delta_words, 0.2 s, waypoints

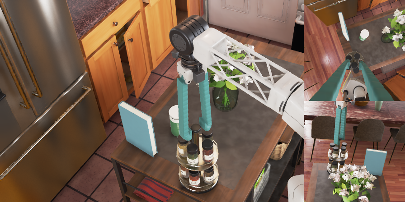R 25 1146 995, 0 100 0, 87 0 49, 53. Camera 1450, -8 70 71, 99 11 0

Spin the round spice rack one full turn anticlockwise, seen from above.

R up 4 cw 10
